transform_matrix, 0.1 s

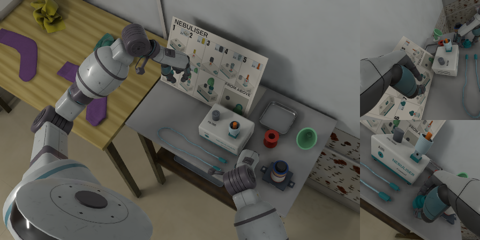R 610 34 805, 0 0 -100, 94 35 0, 38, tips 22 30 152, 30 88 154, 5 89 154. L 636 410 1007, 0 -1 -100, -82 57 0, 5, tips 21 -40 153, 24 -76 155, 9 -54 93. Base. Camera 170 -289 2220, 26 41 -88, 74 -66 -9
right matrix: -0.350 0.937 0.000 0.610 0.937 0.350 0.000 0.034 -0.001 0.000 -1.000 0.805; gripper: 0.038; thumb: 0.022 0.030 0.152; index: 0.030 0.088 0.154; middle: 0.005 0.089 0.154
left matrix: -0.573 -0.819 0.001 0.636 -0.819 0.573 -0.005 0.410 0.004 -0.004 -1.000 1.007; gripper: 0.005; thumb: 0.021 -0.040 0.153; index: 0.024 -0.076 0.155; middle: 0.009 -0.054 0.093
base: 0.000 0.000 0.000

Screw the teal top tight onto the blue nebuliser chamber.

right matrix: -0.398 0.917 0.000 0.610 0.917 0.398 0.000 0.034 -0.001 0.000 -1.000 0.831; gripper: 0.023; thumb: 0.025 0.062 0.142; index: 0.029 0.066 0.148; middle: 0.006 0.077 0.151
left index: 0.023 -0.076 0.155
